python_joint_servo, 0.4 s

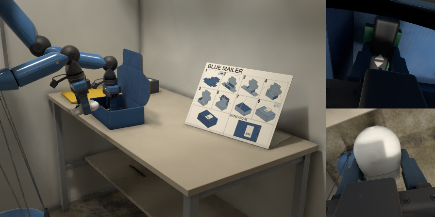R joints -2 -16 124 -1 -97 2, 371 -207 128, 19 0 -98, 0 -100 0, 61. L joints -19 29 52 0 -81 22, 564 46 31, 0 0 -100, 4 -100 0, 33. Torso joints 758. Base. Camera 14 -1647 574, 42 86 -29, 90 -44 0
right.servo_j([-0.040, -0.280, 2.168, -0.011, -1.697, 0.039])
right.gripper.move(0.061)
left.servo_j([-0.336, 0.499, 0.914, 0.001, -1.414, 0.380])
left.gripper.move(0.033)
torso.move(0.758)
base.move(0.000, 0.000, 0.000)

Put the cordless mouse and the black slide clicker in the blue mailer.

right.servo_j([-0.040, -0.279, 2.170, -0.012, -1.698, 0.039])
right.gripper.move(0.041)
left.servo_j([-0.336, 0.493, 0.919, 0.001, -1.412, 0.380])
left.gripper.move(0.048)
